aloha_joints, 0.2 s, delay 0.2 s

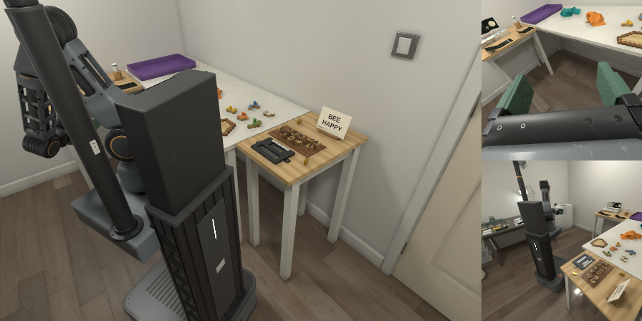R joints -36 12 146 -78 86 -19, 353 -15 270, 43 -89 -14, -90 -43 -4, 94. Torso joints 513. Base. Camera -609 387 702, 46 -66 -59, -84 -54 -5
[-0.625, 0.215, 2.544, -1.356, 1.506, -0.336, 1.00, 0.513, 0.000, 0.000, 0.000]

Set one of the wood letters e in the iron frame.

[-0.621, 0.213, 2.547, -1.360, 1.504, -0.335, 1.00, 0.513, 0.016, -0.001, -0.144]
